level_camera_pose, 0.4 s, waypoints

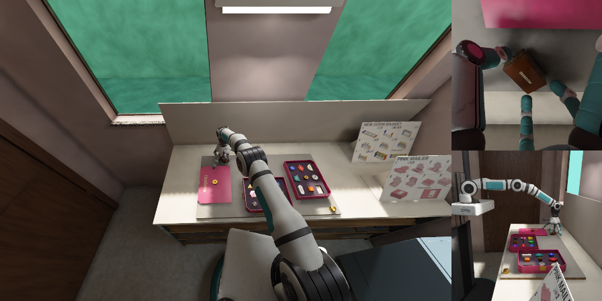R -15 879 689, 0 100 0, -62 0 78, 68, tips 0 -42 147, 113 -36 129, 25 34 147, -25 34 147, -113 -37 129. Base. Camera 921, 0 76 65, 100 0 0
R496720422500600500438500578068t500500500i500500500m500500500r500500500l500500500 B500500500

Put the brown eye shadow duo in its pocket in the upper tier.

R496720422500600500438500578060t500505500i499500501m496496500r504496500
